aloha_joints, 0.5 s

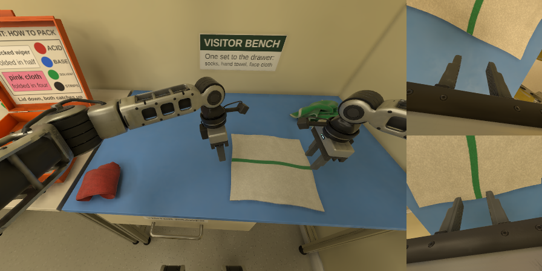R joints 70 70 -85 104 79 -78 -48, 405 -347 863, 0 0 -100, 99 -12 0, 40. L joints 69 9 -80 80 79 -84 -17, 428 -56 875, -11 -20 -97, -99 -7 13, 43. Torso joints 423. Base. Head 0 48. Camera 119 0 1294, 67 0 -74, 0 -100 0
[1.208, 0.152, -1.403, 1.389, 1.377, -1.458, -0.296, 0.40, 1.218, 1.216, -1.492, 1.823, 1.385, -1.357, -0.830, 0.36, 0.423, 0.000, 0.000, 0.000, 0.000, 0.837]

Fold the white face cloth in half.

[1.238, -0.069, -1.477, 1.205, 1.271, -1.432, -0.423, 0.37, 1.218, 1.215, -1.492, 1.823, 1.385, -1.357, -0.830, 0.36, 0.423, 0.000, 0.000, 0.000, 0.000, 0.837]
